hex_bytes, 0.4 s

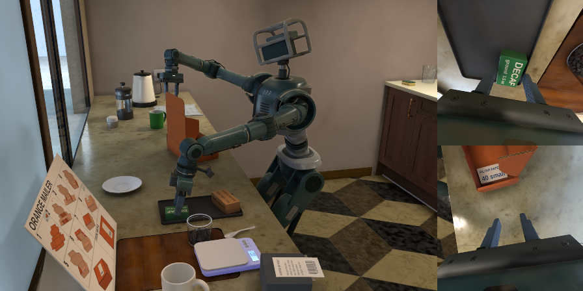R -236 463 1968, -2 97 -25, -88 -13 -45, 40. L -136 648 1178, -24 97 -3, 15 0 -99, 55. Base. Camera 692, 0 34 94, 100 0 0

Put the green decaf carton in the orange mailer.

800800800800800800A2E82C7FE88580080080087B800800800
